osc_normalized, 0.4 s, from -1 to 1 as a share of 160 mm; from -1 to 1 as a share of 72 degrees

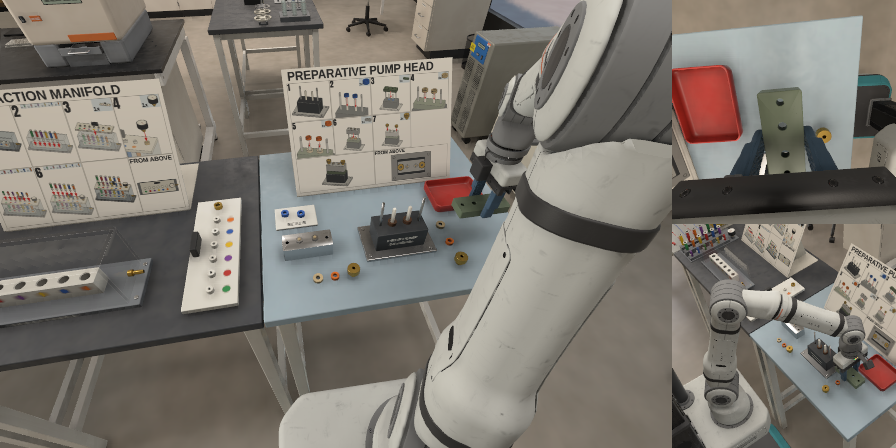R 438 -227 957, 0 0 -100, -100 -4 0, 44. Camera 2 139 1423, 67 -9 -74, -14 -99 0

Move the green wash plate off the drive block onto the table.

[-0.014, -0.212, -0.429, 0.000, 0.000, 0.000, 0.32]
